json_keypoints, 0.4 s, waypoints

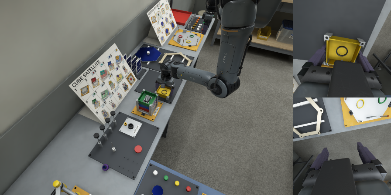R 170 -440 215, 0 0 -100, 0 -100 0, 94. L 268 108 20, 0 0 -100, -100 4 0, 94. Base. Camera 47 858 862, 28 -59 -76, -90 -43 0
{"right": {"points": [170.2, -440.5, 335.3, 170.3, -383.4, 215.3, 170.4, -497.4, 215.3]}, "left": {"points": [268.9, 108.0, 140.2, 211.5, 110.0, 20.4, 325.4, 105.2, 20.0]}, "base": [0.0, 0.0, 0.000]}

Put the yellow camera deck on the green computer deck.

{"right": {"points": [170.3, -440.6, 335.3, 170.3, -383.5, 215.3, 170.4, -497.5, 215.2]}, "left": {"points": [268.1, 106.6, 140.2, 231.5, 109.2, 20.1, 305.4, 106.1, 20.3]}}
